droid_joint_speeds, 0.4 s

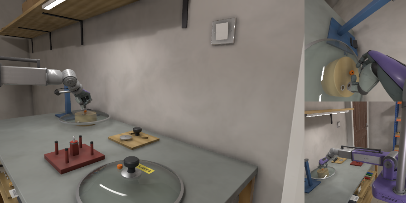R joints 5 87 142 36 -57 -83, 775 32 83, 32 -9 -94, 49 87 8, 10, tips 18 27 104, 17 68 105, 7 36 87, -9 31 79, -18 32 70. Torso joints 540. Base. Camera 381 -1052 309, 63 76 -15, 78 -63 2

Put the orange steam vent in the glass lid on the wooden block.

[0.05, 0.00, 0.043, 0.18, -0.34, -0.81, 0.89, 0.000, 0.000, 0.000, 0.000, 0.000, 0.000, 0.000, 0.000, 0.000, 0.000, 0.000, 0.000, 0.000, 0.000, 0.000, 0.000, 0.000, 0.000, 0.000]
